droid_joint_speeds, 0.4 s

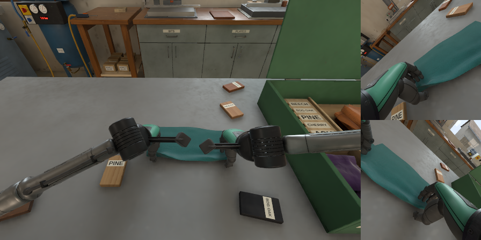R joints 118 53 -126 132 -140 64 -84, 463 -140 818, 3 0 -100, 100 0 3, 36, tips 15 21 125, 21 72 126, 4 72 125, -12 73 121, -27 75 109. L joints 51 38 -57 124 21 -91 63, 481 79 819, 4 0 -100, -100 0 -4, 36, tips 15 -21 125, 21 -73 125, 4 -72 125, -12 -73 122, -28 -75 109. Torso joints 191. Base. Head 0 32. Camera 173 0 1241, 73 0 -68, 0 -100 0

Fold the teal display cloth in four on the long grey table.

[0.00, 0.00, 0.00, 0.00, 0.00, 0.00, 0.00, 0.76, 0.000, 0.018, 0.000, 0.000, -0.021, -0.002, 0.001, -0.015, 0.000, 0.000, -0.011, 0.000, -0.001, -0.010, 0.001, 0.00, 0.00, 0.00, 0.00, 0.00, 0.00, 0.00, 0.75, 0.000, -0.019, 0.002, 0.000, 0.018, 0.001, 0.000, 0.016, 0.001, 0.000, 0.016, 0.000, -0.001, 0.015, -0.001, 0.000, 0.000, 0.000, 0.000, 0.00, 0.00]
